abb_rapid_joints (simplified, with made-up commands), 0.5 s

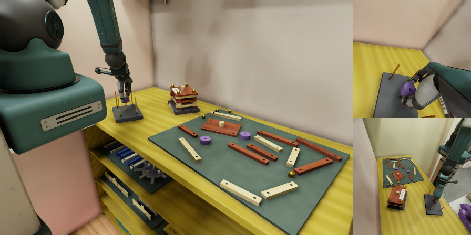R joints -32 48 114 -19 10, 503 307 88, -5 10 -99, 91 41 0, 21, tips 15 22 124, 16 71 125, 6 45 63. Torso joints 756. Base. Camera -106 -461 424, 72 55 -42, 60 -80 -1
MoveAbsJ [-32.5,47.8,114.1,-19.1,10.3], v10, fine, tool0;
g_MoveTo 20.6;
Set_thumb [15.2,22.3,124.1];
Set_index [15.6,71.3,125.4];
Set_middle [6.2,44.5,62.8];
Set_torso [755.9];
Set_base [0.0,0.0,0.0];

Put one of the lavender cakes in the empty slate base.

MoveAbsJ [-32.5,53.0,112.0,-22.2,10.3], v80, fine, tool0;
g_MoveTo 5.3;
Set_thumb [15.5,30.6,122.5];
Set_index [16.5,62.4,123.2];
Set_middle [6.3,44.6,62.8];
Set_base [-0.2,0.0,0.0];
